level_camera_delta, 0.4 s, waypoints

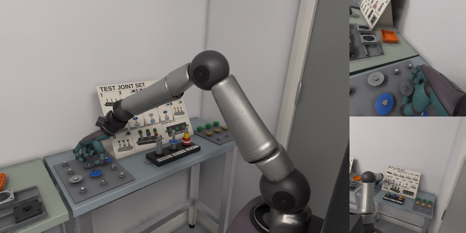R -296 425 702, -6 97 -25, -97 0 25, 29, tips 15 17 107, 16 77 108, 6 43 74, -10 40 66, -21 39 59. Base. Camera 428, 1 32 95, 100 -3 0

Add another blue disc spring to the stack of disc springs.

R500506500500500500495t501505500i501494500m500501500r500500500l500500500
